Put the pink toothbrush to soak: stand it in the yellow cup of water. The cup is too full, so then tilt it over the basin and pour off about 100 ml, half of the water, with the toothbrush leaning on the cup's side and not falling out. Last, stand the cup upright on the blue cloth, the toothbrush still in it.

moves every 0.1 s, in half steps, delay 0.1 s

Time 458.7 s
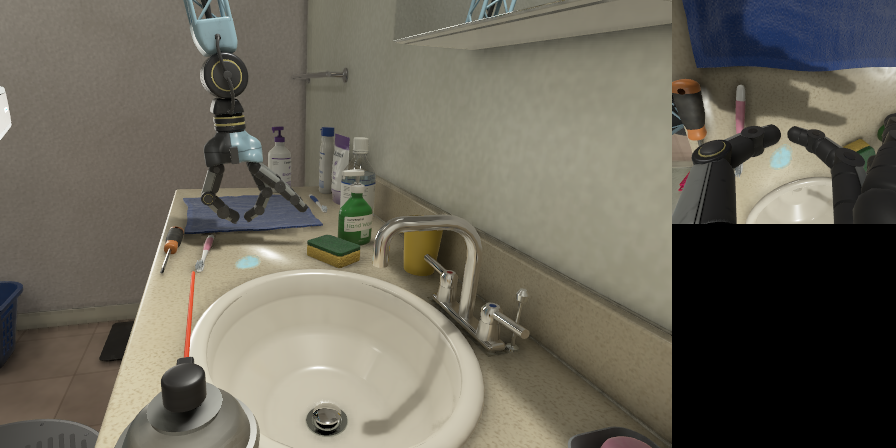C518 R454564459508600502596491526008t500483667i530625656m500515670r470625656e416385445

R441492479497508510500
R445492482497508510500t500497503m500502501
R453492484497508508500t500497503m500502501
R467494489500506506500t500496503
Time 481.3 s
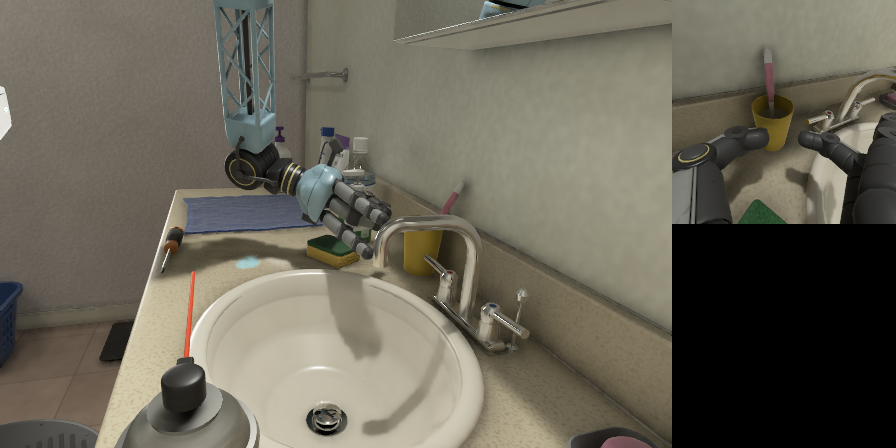C518 R527556433593530479479499402035t500470658i530623659m500528660r470623659e456426411

R494506498
hold
R500500500
hold
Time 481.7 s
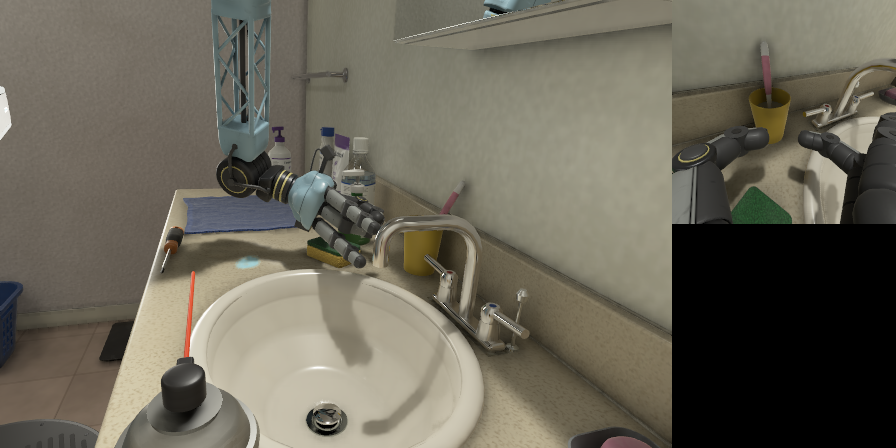C518 R525558432594529480479500402035t500470658i530622659m500528660r470623659e457428410

hold
Rt500493508i500499501m500507506r500497502
Rt500474519i500488509m500527517r500490508
Rt500455519i500477515m500548518r500481513
Rt500448510i500478514m500552509r500476513
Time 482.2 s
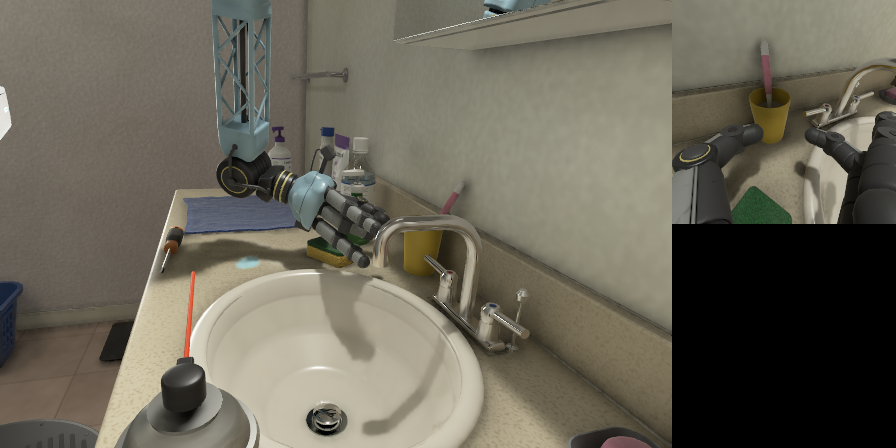C518 R525558432593529480479500402068t500454672i530615665m500546674r470613667e457428410

Rt500466502i500481510
Rt500483498i500488505r500491503
Rt500492497m500505499r500497501
hold
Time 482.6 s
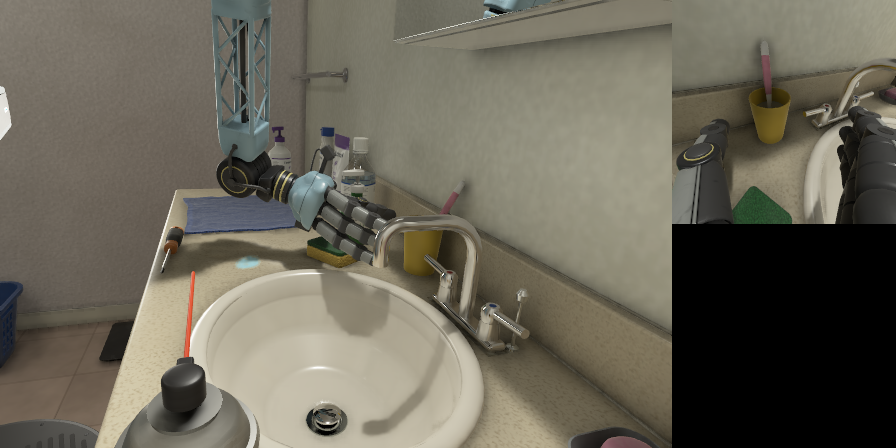C518 R525558432593529480479500402152t500412678i530592678m500589678r470592678e457428410

Rt500498498i500498500m500498500r500497500
Rt500503499i500495500m500494500r500494500
R502502500t500507500i500492500m500491500r500492500
R504502500t500509500i500490500m500491500r500491500
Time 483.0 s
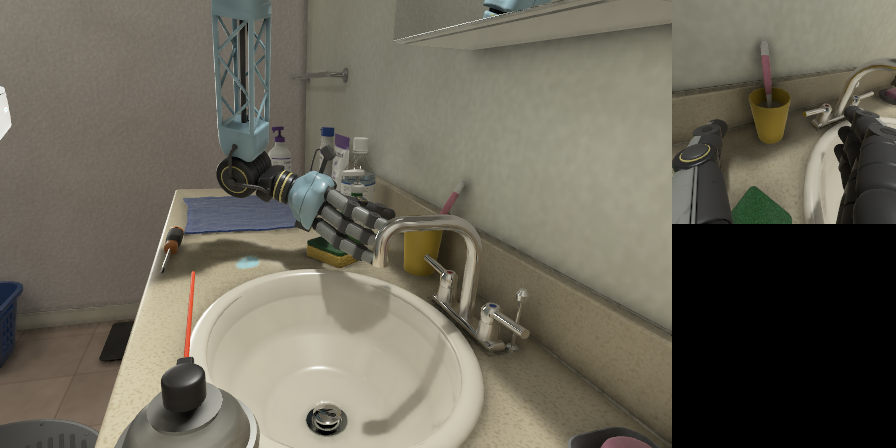C518 R525558432593529480479500402151t500411676i530586678m500585679r470586678e457428410

R508504501t500510500i500490500m500490500r500490500
R510504503t500509500i500490500m500490500r500490500
R512504503t500507500i500490500m500490500r500490500
R512504503t500506500i500490500m500490500r500490500
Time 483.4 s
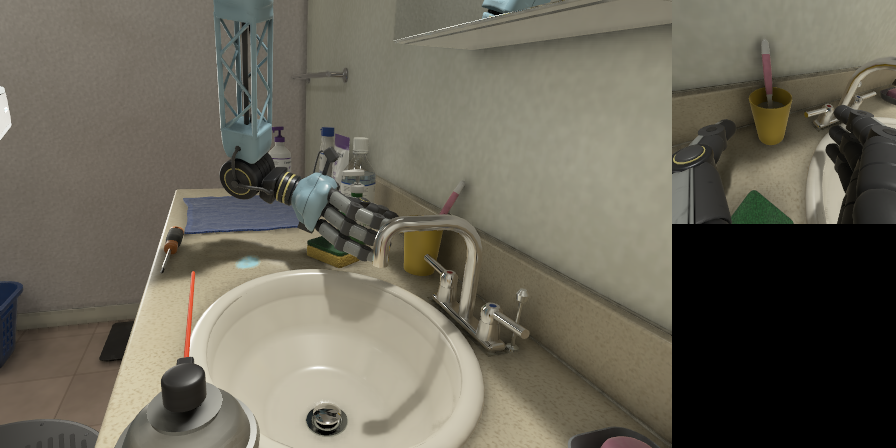C518 R527559432593529480479500402126t500423676i530573678m500572679r470573679e457429411

R512504503t500506500i500489500m500489500r500489500
R512504503t500507500i500489500m500489500r500489500
R512504503t500508500i500489500m500489500r500489500
R512506503t500509499i500489500m500490500r500489500
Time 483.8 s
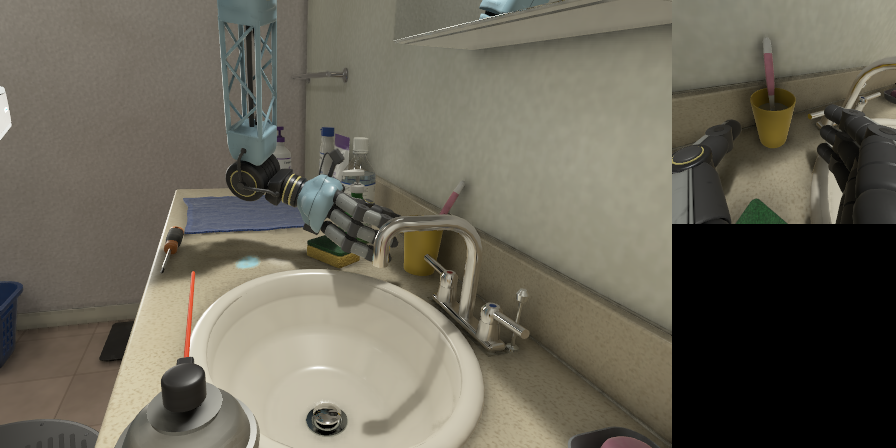C518 R529560433593529480479500402106t500430677i530560678m500559679r470560678e458430411

R512506503t500509499i500495500m500496500r500496500
R512504503t500510500i500496500m500496500r500496500
R512504503t500510500
R512504503t500501500
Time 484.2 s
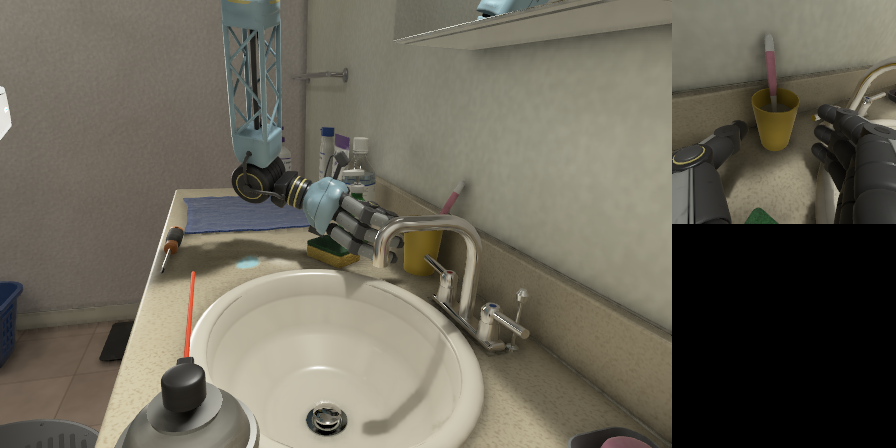C518 R532561434593529480479500402088t500440676i530552678m500552679r470552678e458431411

R514506503t500502500i500496500m500496500r500496500
R514506503i500499500m500500499r500499500
R514506505t500504500
R514506505t500500499m500501500
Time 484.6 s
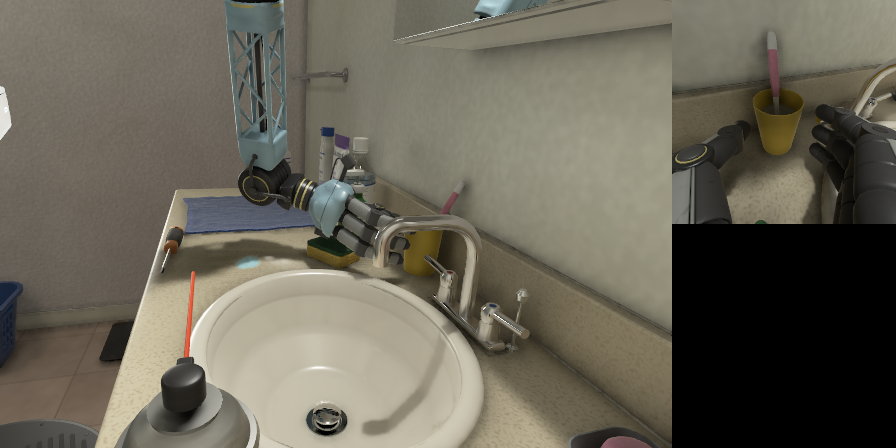C518 R535562434593529480479500402083t500443676i530550678m500550678r470550678e459433412

R514506505t500503500i500499500m500499501r500499500
R514506503t500501500i500501500m500500501r500501500
R516506503r500500499
R520508502t500502500m500501500r500501500
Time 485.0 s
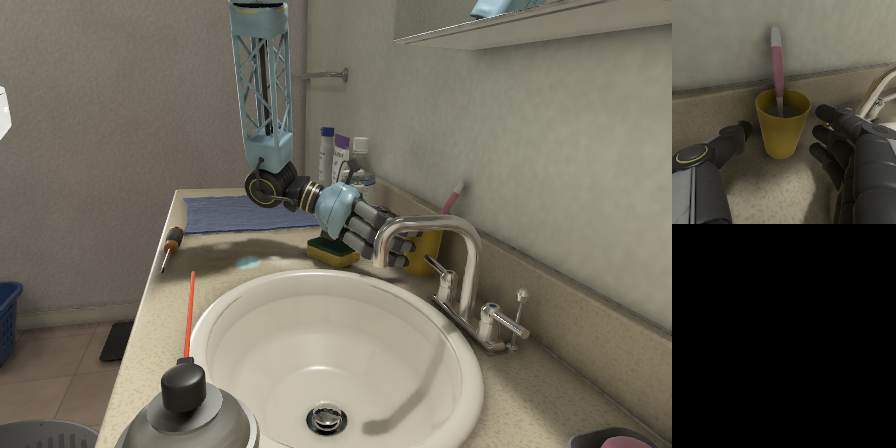C518 R538563435593529480479500402082t500445676i530550678m500550679r470550678e459435412

R520510500
R518508497
R516506497
R510504497
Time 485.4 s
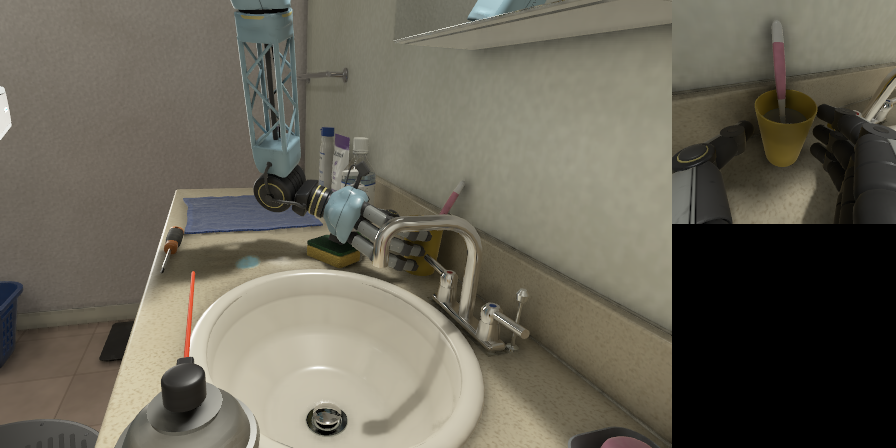C518 R542565435593529480479500402081t500447676i530550678m500551679r470551678e460437412

R506502498
hold
R502500500
hold
hold
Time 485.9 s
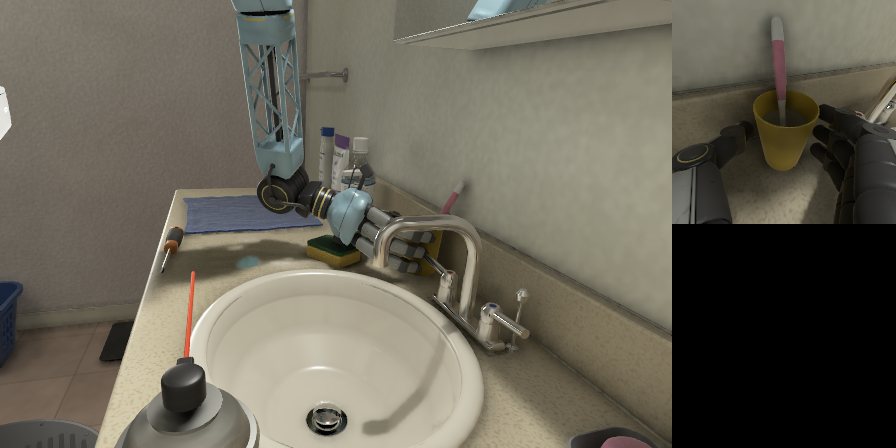C518 R543566435593529480479500402081t500447676i530550678m500551679r470551678e461438412

Rt500502500i500498500m500499500r500498500
Rt500505500i500495500m500495500r500495500
hold
Rt500505500i500495500m500495500r500495500
Rt500505500i500495500m500495500r500495500
Rt500505500i500495500m500495500r500495500
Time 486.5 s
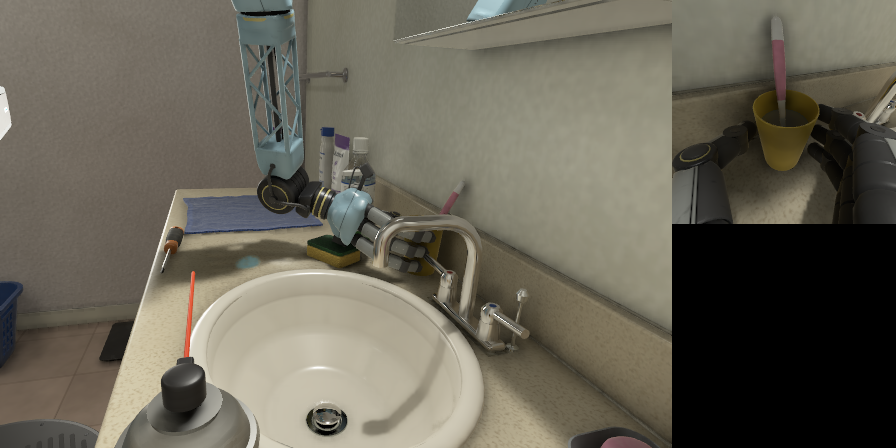C518 R543566435593529480479500402072t500451676i530546678m500546679r470546678e461438412

Rt500505500i500495500m500494500r500495500
Rt500505500i500501500m500494500r500495500
Rt500499500i500501500m500499500r500494500
Rt500499500r500494500
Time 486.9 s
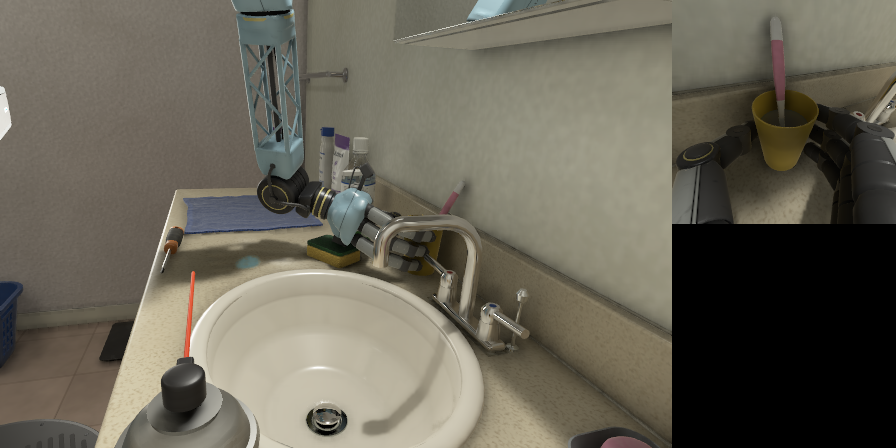C518 R543566435593529480479500402064t500455676i530542678m500541679r470541678e461438412

Rm500500499r500494500
Rt500504499i500498499m500497499r500499499
Rt500509499i500496499m500495499r500497499
Rt500514498i500494499m500493499r500495498
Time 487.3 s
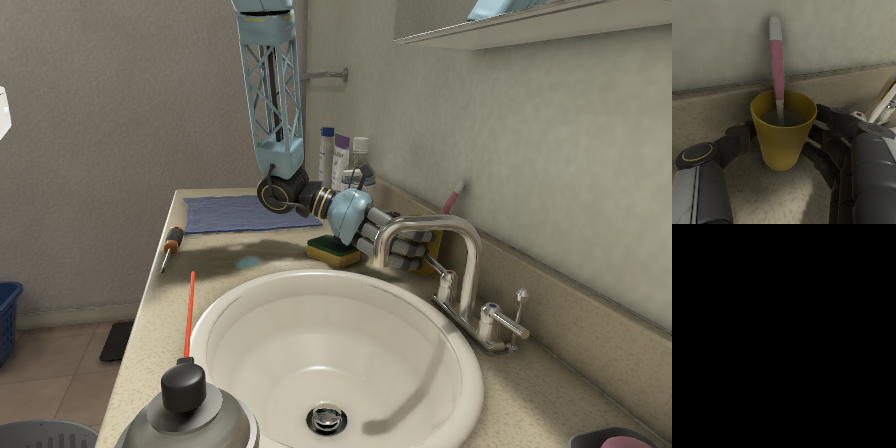C518 R543566435593529480479500402064t500453676i530543678m500541678r470536679e461438412

hold
Rt500513498i500494500m500493499r500494499
hold
hold
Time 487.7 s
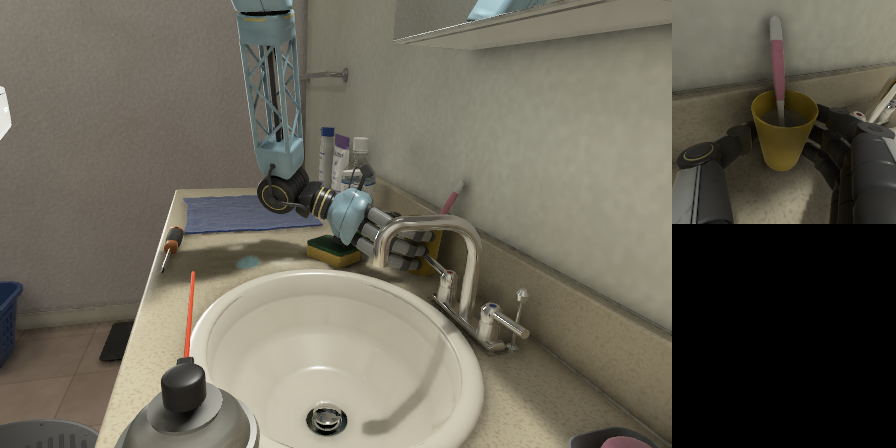C518 R543566435593529480479500402062t500455676i530542678m500540678r470537678e461438412

R498496500i500494499m500492499
R498492500
R496482498
R492474497
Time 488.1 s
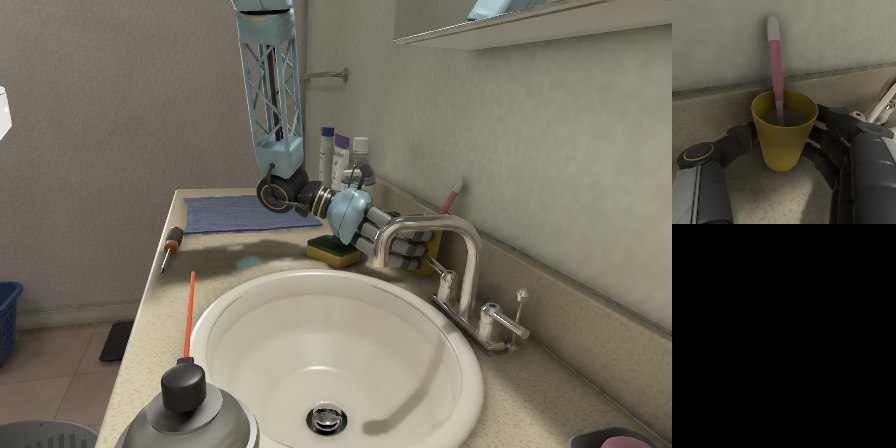C518 R543565435593529480479500402061t500455676i530541678m500540678r470537678e460437412

R483466491e489468483
R473462484500498500500
R460458471500496500500
R447458462500496500500
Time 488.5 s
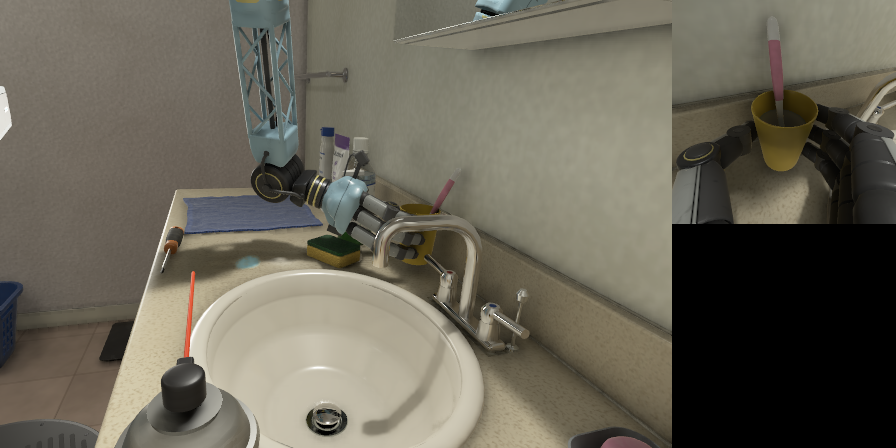C518 R540559433594529480479500402061t500455676i530541678m500540678r470537678e458431409

R436462451500496500500
R430470444500494502500
R429480438500492504500
R427490434500490506500
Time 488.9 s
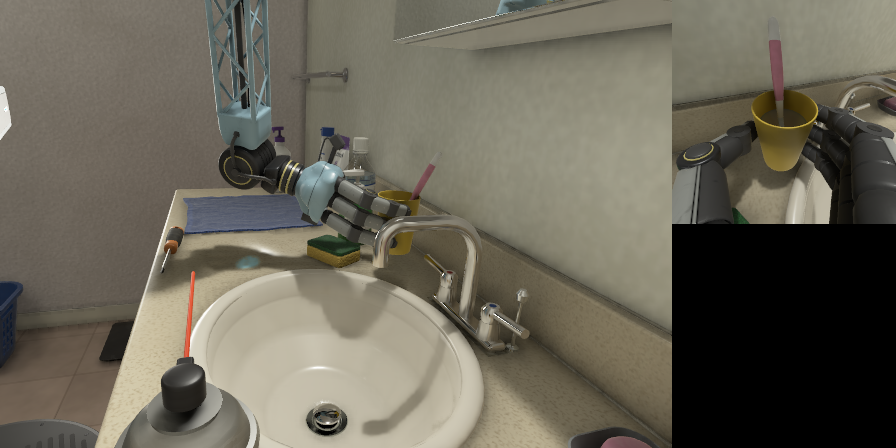C518 R527551424594530484483499401061t500455676i530541678m500540678r470537678e453420402

R425498430497488508500
R426502428497488510500
R426506428497488510500
R426508426497488510500
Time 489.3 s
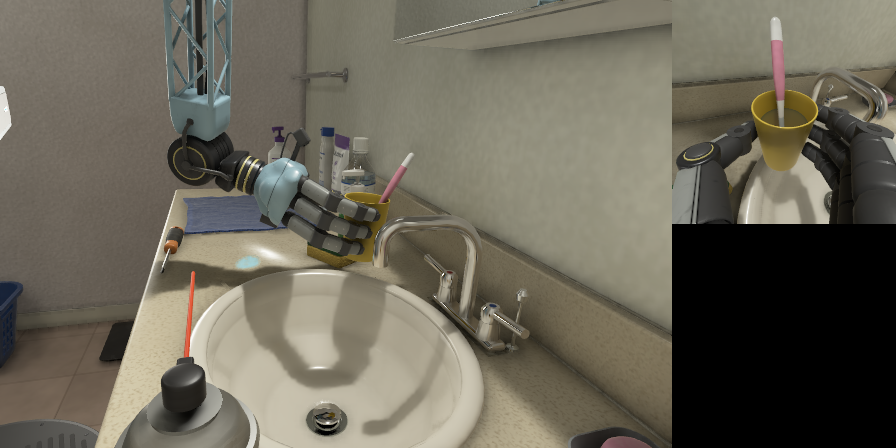C518 R512551410593535491492497400061t500455676i530541678m500540678r470537678e449413392

R426512424497488510500
R428512426497488510500
R433512430497488510500
R439510439497488510500
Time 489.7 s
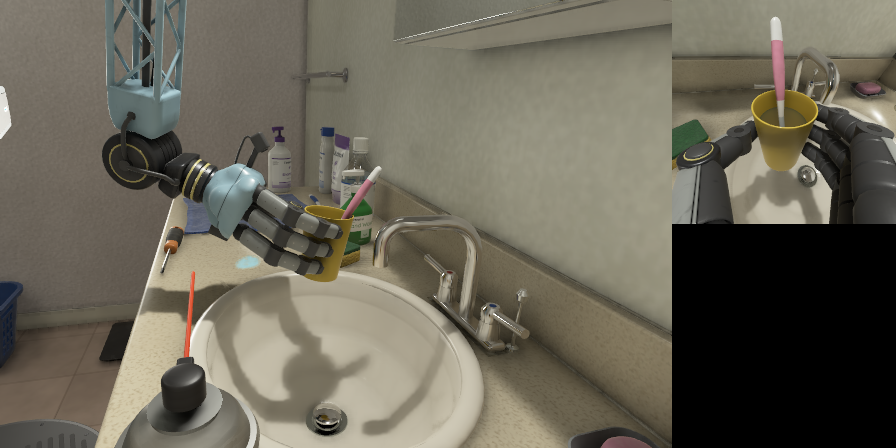C518 R496553394591541498501495400061t500455676i530541678m500540678r470536678e444411379

R450506450499490508500
R461504461500494506500
R474504472500496504500
R483504485
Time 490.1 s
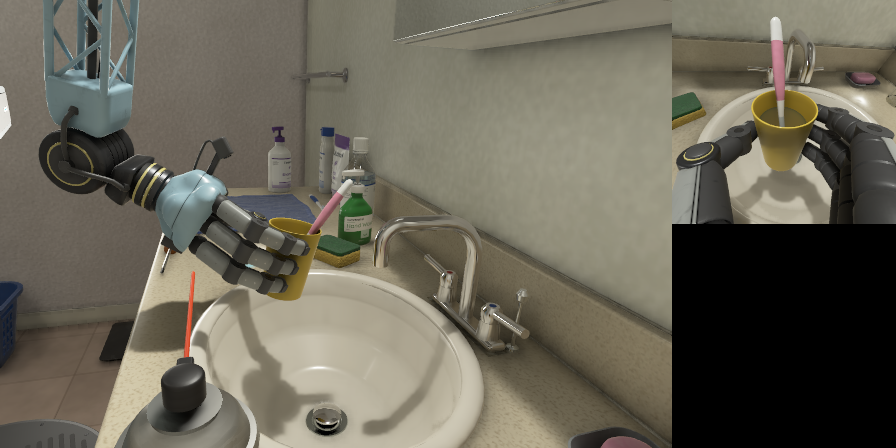C518 R485555383588546504508494400061t500455676i530541678m500540678r470537678e440409369

R493502493
hold
R500498500
hold
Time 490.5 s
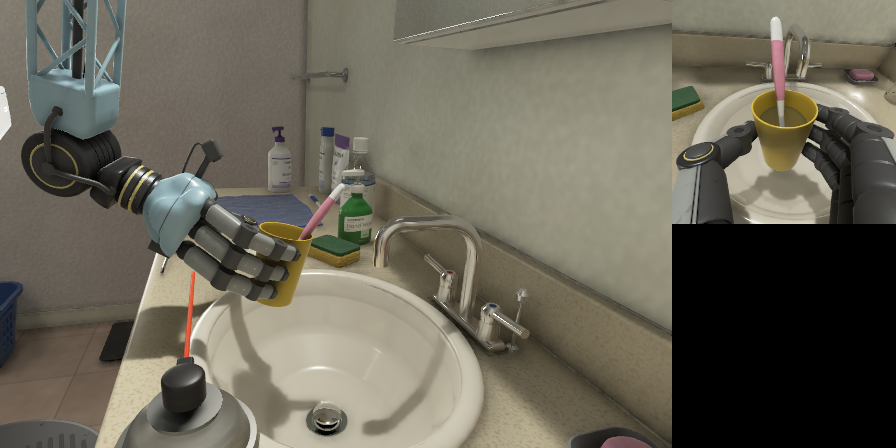C518 R483556381588547505509494401061t500455676i530541678m500540678r470536678e439409367

hold
R498500500498500502500
R498500500498500506500
R498500500495500512500
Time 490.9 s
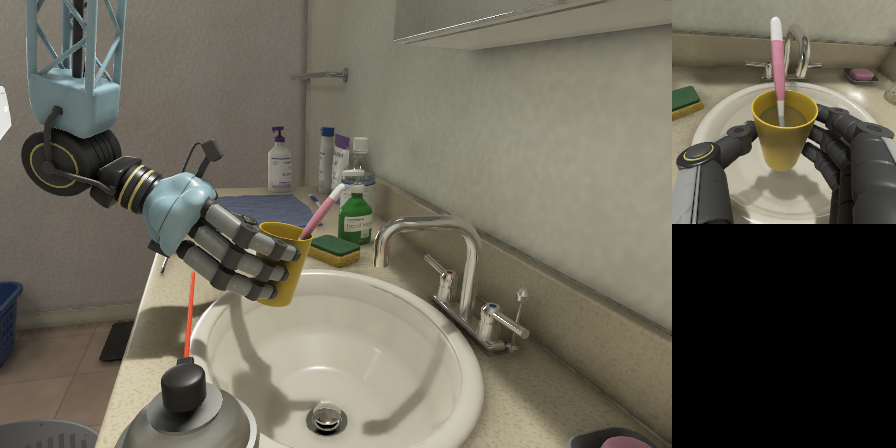C518 R483556381588548505509494401061t500455676i530541678m500540678r470536678e439409367

R498500500495500516500
R496502500492500519500
R494502498490500525500
R496502498490500527500
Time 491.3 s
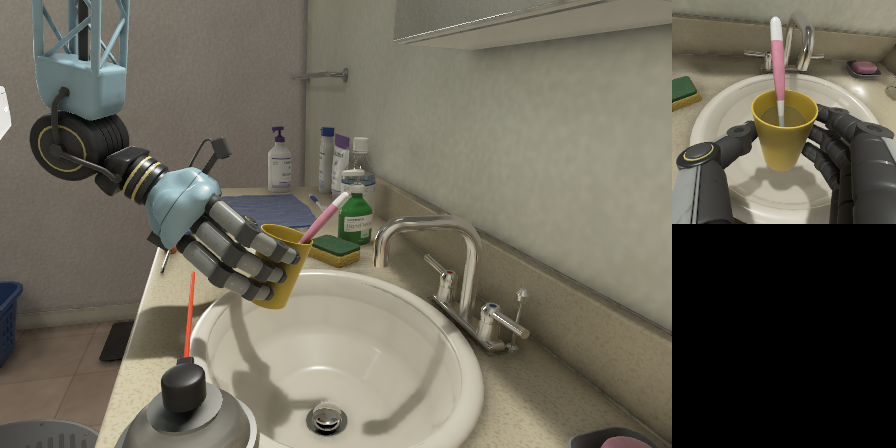C518 R483556381584555503510491401061t500455676i530541678m500540678r470536678e436402372

R498502500490500529500
R498502500488500529500
R500502500488500529500
R498502502490500527500
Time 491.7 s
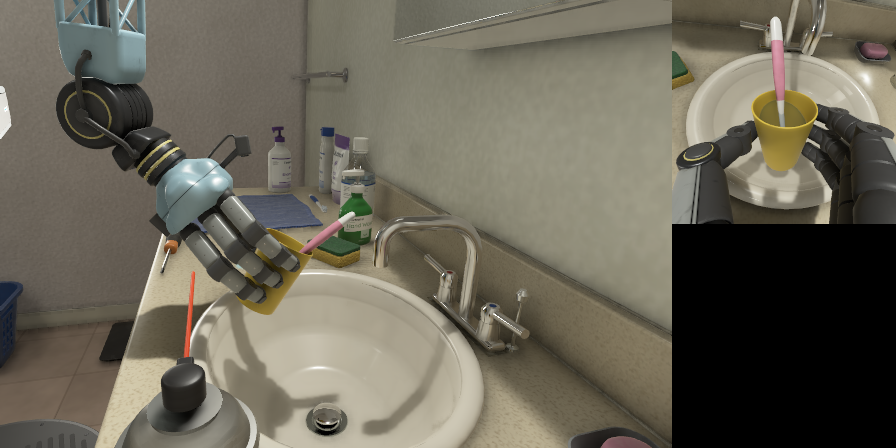C518 R482558381570572498513485402061t500455676i530541678m500540678r470536678e430393382

R500502500490500525500
R502500498490500521500
R502500502493500517500
R502500502495502514500
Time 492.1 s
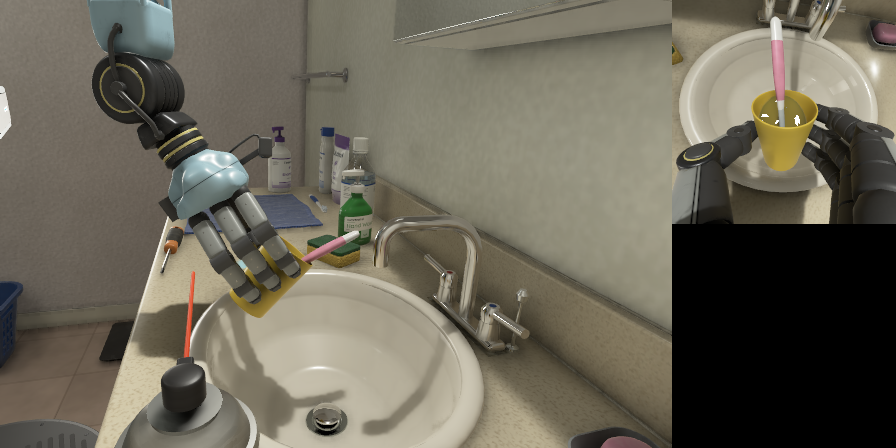C518 R481559380556583493516481403061t500455676i530541678m500540678r470536678e427387391

R500500500495502512500
R502498500495500510500
R502498500495500508500
R500500500497500508500
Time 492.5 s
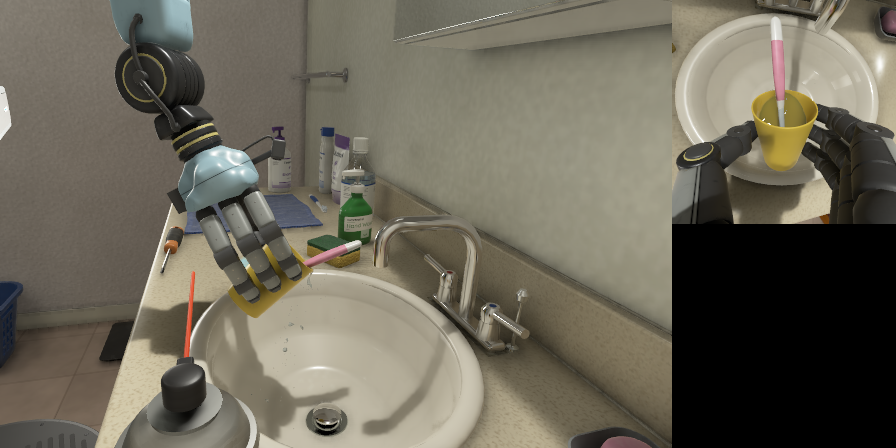C518 R482559381549587490517479404061t500455676i530541678m500540678r470536678e426386396

R500500502497500508500
R500500500497500508500
R502500500498500506500
R502500500498500506500
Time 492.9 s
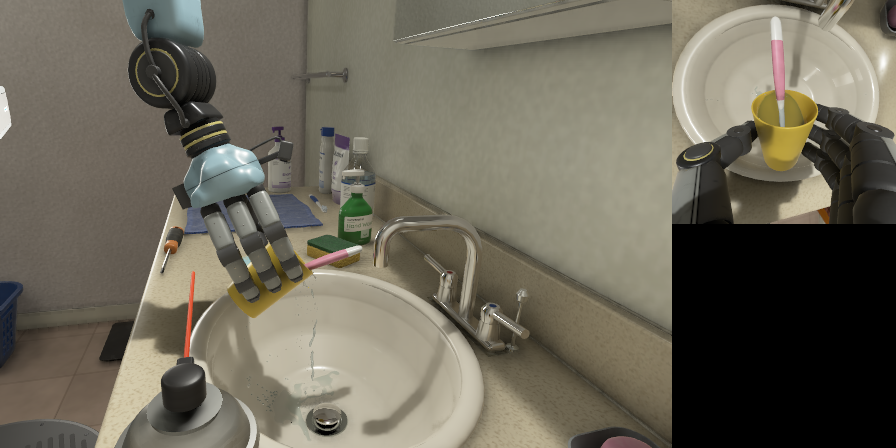C518 R482559381544589488518478404061t500455676i530541678m500540678r470536678e426385400

R500500500498500506500
R500498500498500504500
R500498500498500504500
R500498500498500504500
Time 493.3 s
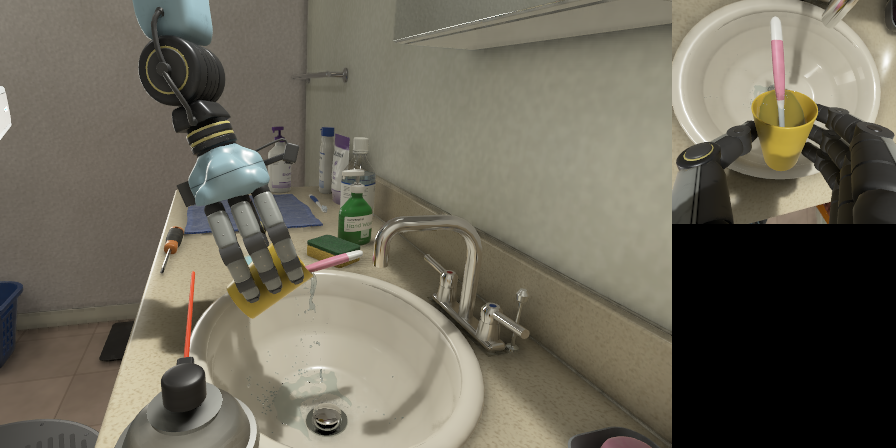C518 R482560381540591487519478404061t500455676i530541678m500540678r470536678e426385403

R500498502498500506500
hold
R502498500498500504500
R500500498498500504500
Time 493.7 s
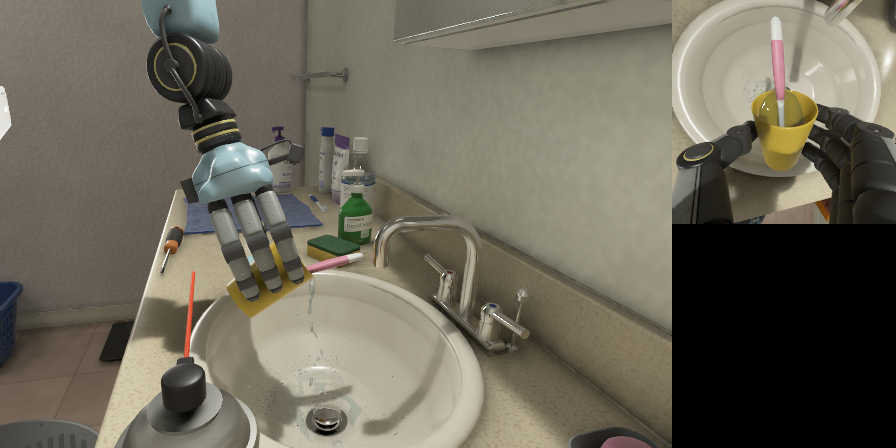C518 R482560381537592486520477405061t500455676i530541678m500540678r470536678e426385406

R502498500498500504500
R500498502498500504500
hold
R500498500498500504500
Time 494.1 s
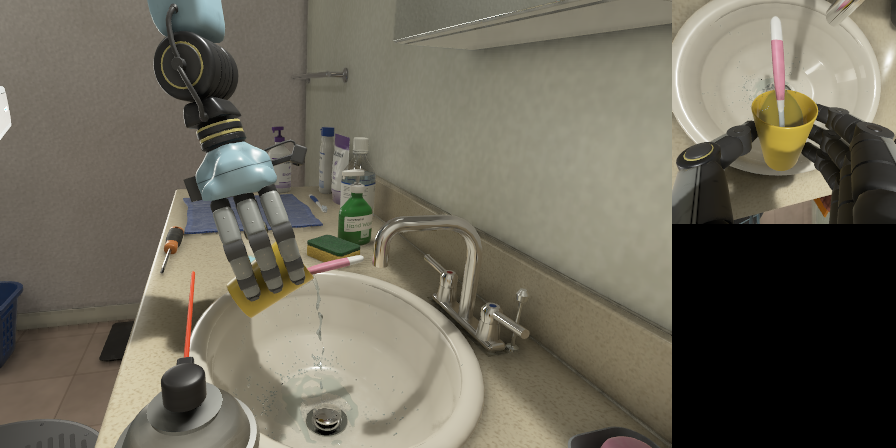C518 R482560381535592485521476405061t500455676i530541678m500540678r470536678e426386409

hold
R502498502500500504500
R500498500
R500498498498500502500
